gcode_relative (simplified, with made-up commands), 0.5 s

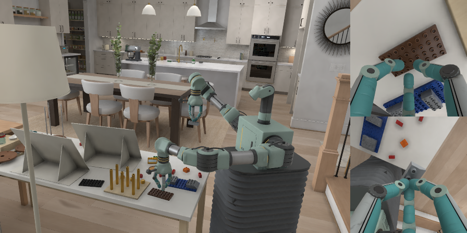R 330 -270 343, -1 0 -100, -56 -83 0, 0, tips 0 -7 147, 6 5 147, -6 5 147. L 557 -14 52, -1 0 -100, 82 -57 -1, 18, tips 0 17 146, 14 -9 146, -15 -8 146. Base. Camera 799 1227 833, -22 -93 -29, -98 21 5

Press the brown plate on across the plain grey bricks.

T2 G91 G1 X1.0 Y-0.8 Z-12.6 A-0.2 B-0.5 C0.0 S22.9
T2 M100 (thumb) 0.0 1.9 0.0
T2 M100 (index) 3.0 -1.7 -0.2
T2 M100 (middle) -1.8 -2.0 0.0
